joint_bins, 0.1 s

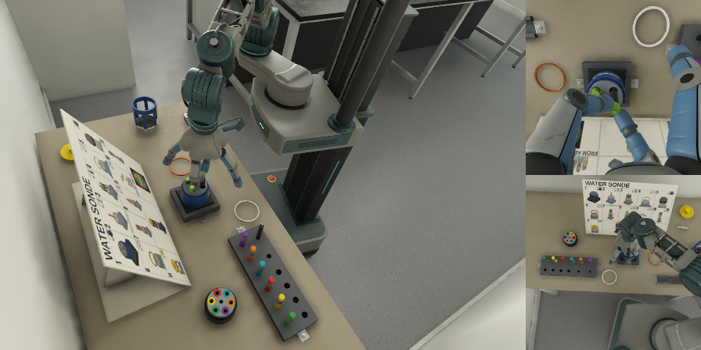R joints 60 -118 42 77 -1 62 1, 394 252 148, -1 0 -100, 55 84 -1, 8, tips 0 -12 156, 98 0 156, 0 15 156, -98 0 156. Torso joints 589. Camera 525 795 819, -32 -57 -76, -94 31 16

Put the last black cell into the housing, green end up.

128 128 128 128 128 128 128 0 128 128 128 128 128 128 128 128 128 128 128 128 128
